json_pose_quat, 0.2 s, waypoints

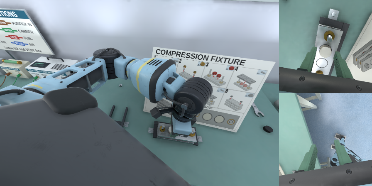R 340 -371 171, 1 -1 -100, -87 -49 -1, 41. L 390 47 61, 0 -1 -100, 87 49 0, 41. Base. Head 39 50. Camera 180 48 472, 50 40 -76, 62 -78 0
{"right": {"position": [0.340, -0.371, 0.171], "rotation": [0.000, 0.862, -0.507, 0.008], "gripper": 0.041}, "left": {"position": [0.390, 0.047, 0.061], "rotation": [0.003, 0.507, 0.862, -0.003], "gripper": 0.041}, "base": [0.000, 0.000, 0.000], "head": [0.674, 0.869]}

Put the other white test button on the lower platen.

{"left": {"position": [0.387, 0.065, 0.093]}}
